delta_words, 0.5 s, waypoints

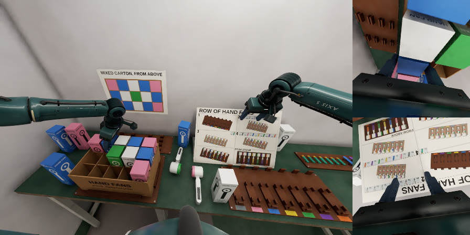R 348 326 446, 3 91 41, -100 0 8, 64. L -315 425 390, -40 92 4, -9 0 -100, 64. Base. Head 5 36. Camera 578, 0 59 81, 100 0 0

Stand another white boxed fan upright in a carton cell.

R right 0 L left 6 up 49 away 5 tipright 1 B500500500
